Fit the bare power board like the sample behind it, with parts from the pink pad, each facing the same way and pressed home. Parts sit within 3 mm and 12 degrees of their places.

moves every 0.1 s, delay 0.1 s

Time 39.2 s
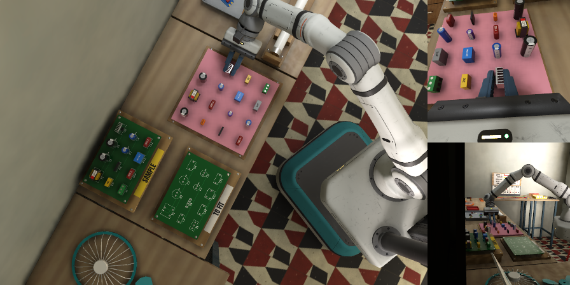C585 R510850340466564431410500545017e579754326

hold
R500494500
R500486498
R497472492
R493464483
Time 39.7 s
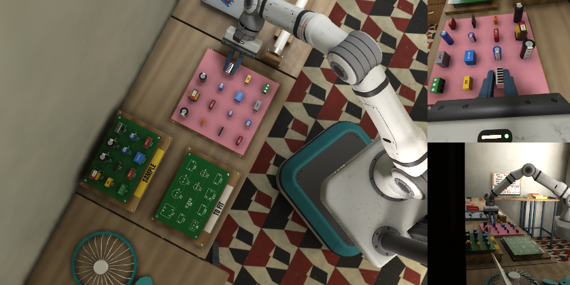C585 R510846339466564432410500545016e580752325

R487471468
R481485455
R477496447
R477500445
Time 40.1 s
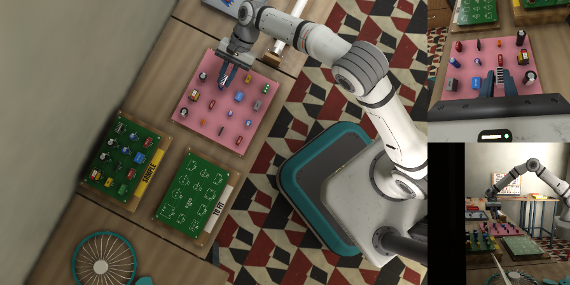C585 R504837325466564432410500545016e580743317

R478502445
R477502445499500499500
R477502445
R477502446
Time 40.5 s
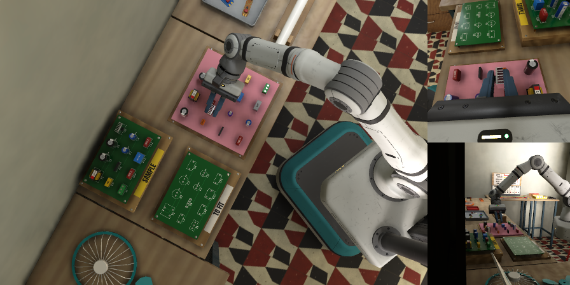C585 R496838302467564431410501544016e575739305

R478501446500500500500
R477501446
R477502445
R479503447
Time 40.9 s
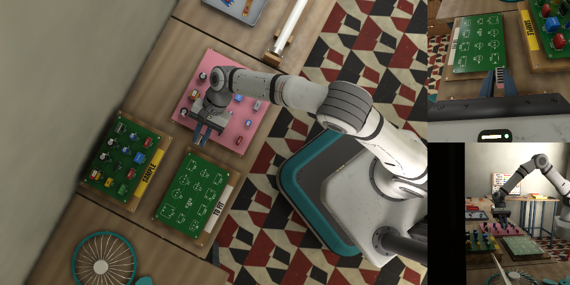C585 R487838280467565431410501544016e570738293

R483507459
R489509473500500500500
R495508488
R498504496
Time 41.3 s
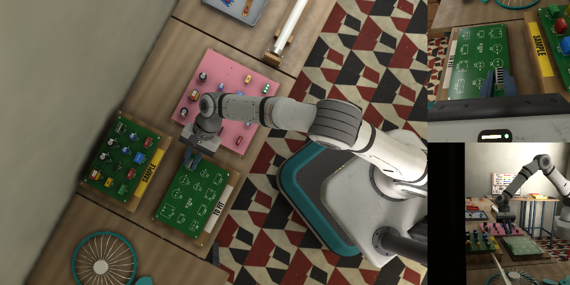C585 R481841265467565431410502544016e565739285

hold
R500501500
hold
hold
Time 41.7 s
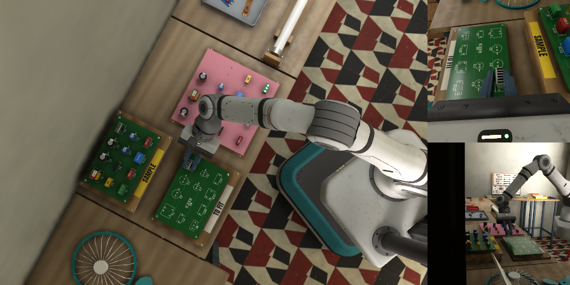C585 R481842264467565431410501544016e564740284

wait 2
R502503500
R503506500
R502508500
R501508500
